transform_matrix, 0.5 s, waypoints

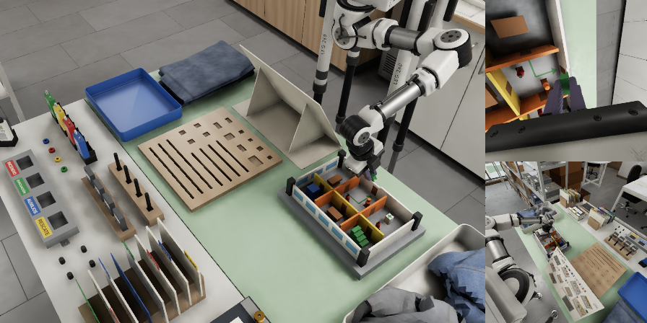R 565 295 127, -36 21 -91, -90 18 39, 12. Base. Camera 1533 595 1138, -54 -44 -71, -64 77 0
matrix: -0.250 -0.900 -0.357 0.565 -0.961 0.185 0.207 0.295 -0.120 0.394 -0.911 0.127; gripper: 0.012
base: 0.000 0.000 0.000

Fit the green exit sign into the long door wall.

matrix: -0.251 -0.896 -0.367 0.550 -0.960 0.181 0.214 0.312 -0.125 0.406 -0.905 0.116; gripper: 0.000
